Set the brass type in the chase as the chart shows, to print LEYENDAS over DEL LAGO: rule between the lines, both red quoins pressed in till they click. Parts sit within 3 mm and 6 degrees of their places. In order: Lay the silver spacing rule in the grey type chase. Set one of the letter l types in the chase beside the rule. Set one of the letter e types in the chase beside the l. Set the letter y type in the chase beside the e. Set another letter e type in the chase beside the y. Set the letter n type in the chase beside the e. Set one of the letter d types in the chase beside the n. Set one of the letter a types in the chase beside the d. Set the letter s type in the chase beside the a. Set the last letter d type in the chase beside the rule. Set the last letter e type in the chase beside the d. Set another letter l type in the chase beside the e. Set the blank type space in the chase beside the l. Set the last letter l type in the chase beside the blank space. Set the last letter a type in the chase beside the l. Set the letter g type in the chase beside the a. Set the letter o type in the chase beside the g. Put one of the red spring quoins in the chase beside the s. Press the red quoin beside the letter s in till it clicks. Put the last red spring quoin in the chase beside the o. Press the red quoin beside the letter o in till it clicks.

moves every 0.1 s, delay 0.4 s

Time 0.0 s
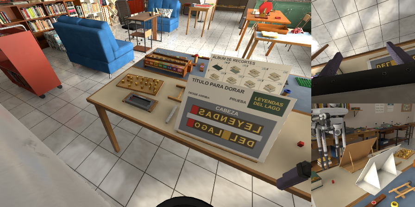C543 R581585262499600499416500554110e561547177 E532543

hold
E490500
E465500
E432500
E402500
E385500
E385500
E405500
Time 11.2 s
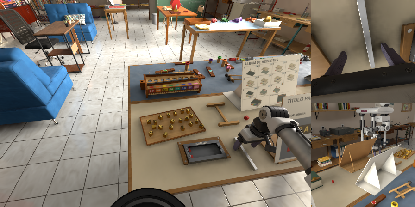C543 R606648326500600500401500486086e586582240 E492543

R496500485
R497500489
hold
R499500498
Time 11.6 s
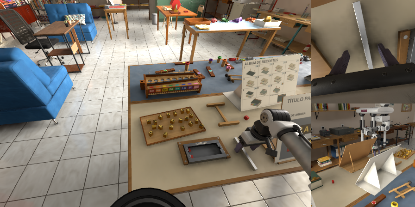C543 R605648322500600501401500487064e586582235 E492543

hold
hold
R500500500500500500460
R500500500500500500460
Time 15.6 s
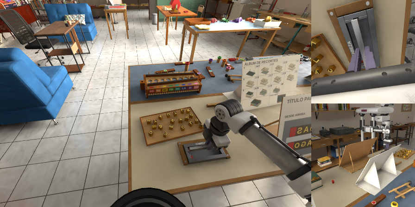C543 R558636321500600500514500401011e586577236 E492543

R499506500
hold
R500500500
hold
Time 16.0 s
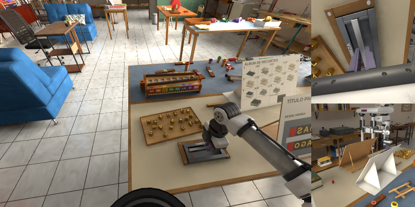C543 R558640321500600500514500401011e586580236 E492543

hold
R501500500
R501501501
R500502501
R500503500
R500503500e500499500
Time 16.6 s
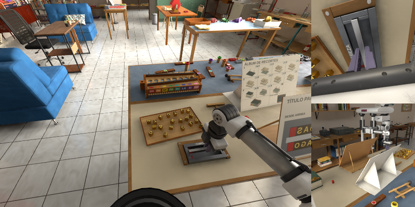C543 R558642321500600500514500401011e586581236 E492543

R500503500e500499500
Re500500500
hold
hold
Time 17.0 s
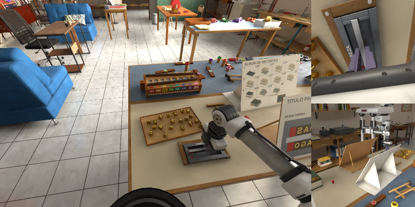C543 R558643322500600500514500401011e586581236 E492543

R500503500
R500507500
R500507500
R500505500
hold
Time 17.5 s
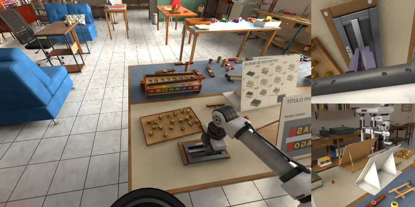C543 R558644322500600500514500401011e586581236 E492543

hold
hold
R500500500500500500513
hold
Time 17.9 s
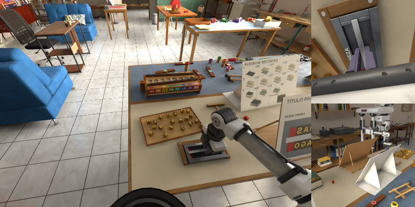C543 R558646322500600500514500401011e586583237 E492543

hold
R500500500
hold
hold
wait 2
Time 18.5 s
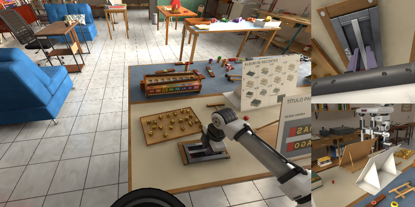C543 R558646322499600500514500401022e586583236 E492543

R500491500
R500482502500499500500
R501478509500492500500
R502479519500484500500
R502484533500475500500e501489532
R503489542500469499500e499491543
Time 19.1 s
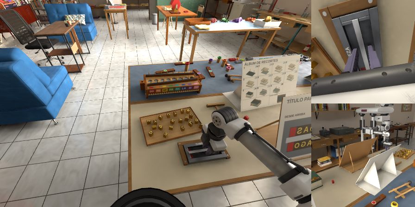C543 R558644322500600500514500401024e586582236 E492543

R503494547500467499500e497495547
R503497545500468500500
R503499539500473500500
R502502532500479500500
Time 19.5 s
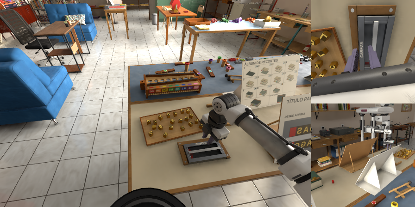C543 R559636332499600500541500409024e586578244 E492543

R501504522501487500500
R501508513
R501511506501499499500
R500512502
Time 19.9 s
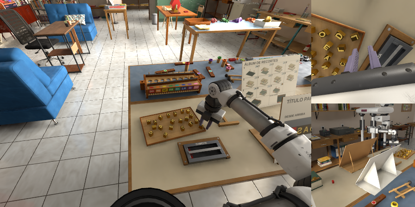C543 R561635350499600499576500435024e585577262 E492543

R500508500
R500503499500500500500
hold
hold
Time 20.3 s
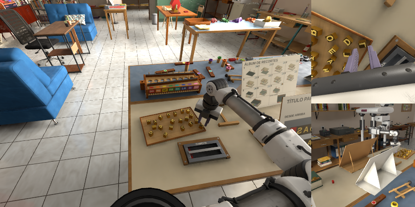C543 R562638355500600500581500441024e583579268 E492543

R501505501500501500500e500500500
R502510502e501501502
R501511501500501500500
R500509501
R500505500
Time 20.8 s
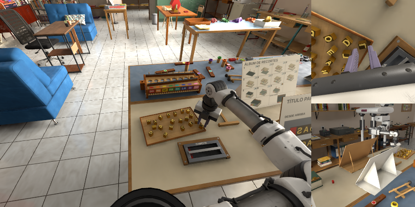C543 R561639355500600500581500441024e583580268 E492543

R500502500
hold
hold
R500500500500500500476
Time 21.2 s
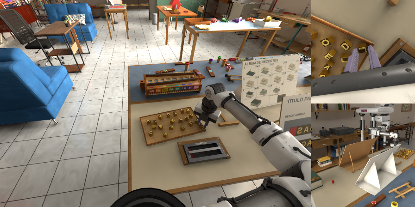C543 R562643355500600500580500440024e583581269 E492543

hold
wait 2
R500499500
R500492500
R500484500
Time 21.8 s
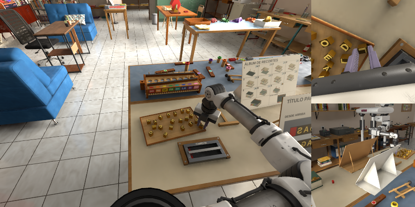C543 R562644355500600500580500440021e583582269 E492543

R501479499500501500500
R501478497500502500500
R504483489500509500500
R507489481500516500500e504491482
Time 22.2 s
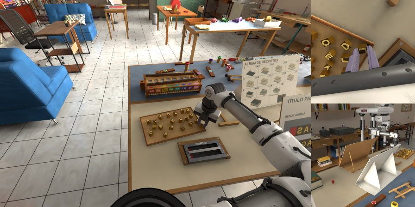C543 R562642355500600500580500440020e583581269 E492543

R510493473500524500500e506494471
R511496467500529501500e505496466
R512499465500531501500e504497465
R512501466499530500500
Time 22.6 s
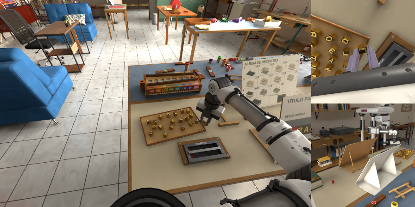C543 R563634352500600500574500433020e584578266 E492543

R511500471500526500500
R508503476500520500500
R506504483500513500500
R504506488499507500500
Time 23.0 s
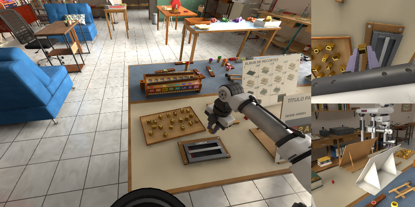C543 R567632338500600500540500408020e586575253 E492543

R502509494
R500510498e500501499
R500507500
hold
